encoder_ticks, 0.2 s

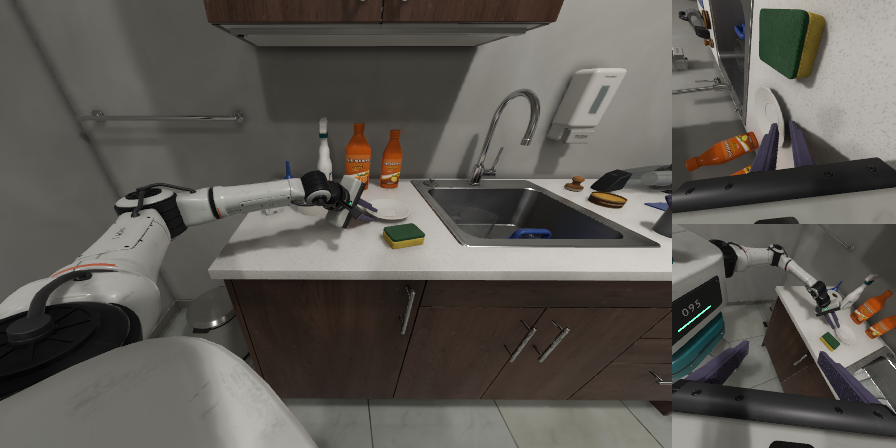R joints 92 37 -42 102 -59 90 -30, 374 -38 268, -5 76 -65, 95 24 21, 128. L joints 73 74 -74 100 -125 42 -52, 644 426 25, 83 -1 -56, -56 0 -83, 20. Torso joints 277. Camera 133 64 359, 60 61 -52, 71 -70 0
3091,2468,1570,3204,1378,3072,1703,128,2882,2895,1209,3183,627,2522,1456,20,277

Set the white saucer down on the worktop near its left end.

3091,2468,1570,3204,1378,3072,1703,128,2882,2889,1211,3177,625,2523,1455,20,277
